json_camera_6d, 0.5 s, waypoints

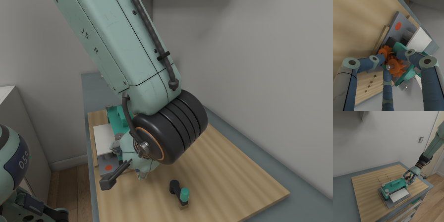R -82 112 440, -34 37 86, -28 -92 28, 30, tips 0 -16 144, 24 12 147, -23 10 147. Base. Camera 1237, 3 -87 -49
{"arm": {"position": [-0.082, 0.112, 0.440], "rotation": [-0.897, 0.139, -0.419, -0.275, -0.918, 0.284], "gripper": 0.030, "thumb": [0.000, -0.016, 0.144], "index": [0.024, 0.012, 0.147], "middle": [-0.023, 0.010, 0.147]}, "base": [0.000, 0.000, 0.000]}

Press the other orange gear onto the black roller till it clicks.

{"arm": {"position": [-0.083, 0.110, 0.440], "rotation": [-0.897, 0.140, -0.419, -0.276, -0.918, 0.284], "gripper": 0.025, "thumb": [0.000, -0.023, 0.146], "index": [0.020, 0.011, 0.145], "middle": [-0.020, 0.011, 0.145]}, "base": [0.000, 0.000, 0.000]}
